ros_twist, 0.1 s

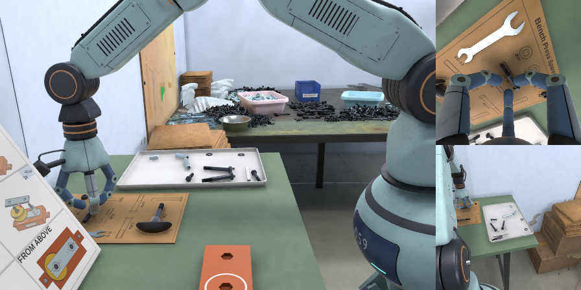R 568 -129 19, 0 1 -100, 31 -95 -1, 22, tips 0 -19 133, 16 9 132, -17 10 133. Base. Camera 416 561 351, -14 -94 -30, -99 16 -3

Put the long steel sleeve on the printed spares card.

twist: {linear: {x: -0.046, y: -0.050, z: 0.064}, angular: {x: 0.00, y: -0.01, z: 0.29}}
gripper: {position: 0.023}
thumb: {thumb_x: 0.000, thumb_y: 0.000, thumb_z: 0.000}
index: {index_x: 0.000, index_y: 0.000, index_z: 0.000}
middle: {middle_x: 0.000, middle_y: 0.000, middle_z: 0.000}
cmd_vel: {linear: {x: 0.000, y: 0.000}, angular: {z: 0.00}}
